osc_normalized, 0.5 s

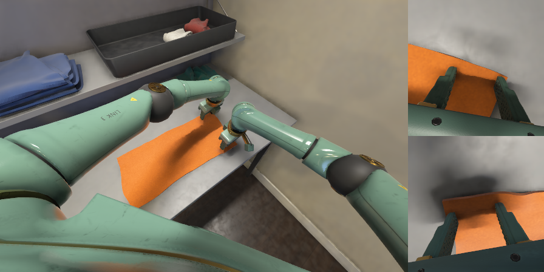R 504 26 17, 10 15 -98, -83 55 0, 54. L 644 163 17, 17 25 -95, 83 -55 1, 54. Base. Head 17 54. Camera 134 21 565, 56 17 -81, 30 -96 0

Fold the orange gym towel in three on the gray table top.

[-0.022, 0.018, 0.000, -0.003, 0.004, -0.004, 0.31, -0.025, 0.015, 0.014, -0.007, 0.002, -0.002, 0.31, 0.000, 0.000, 0.000, 0.000, 0.000]
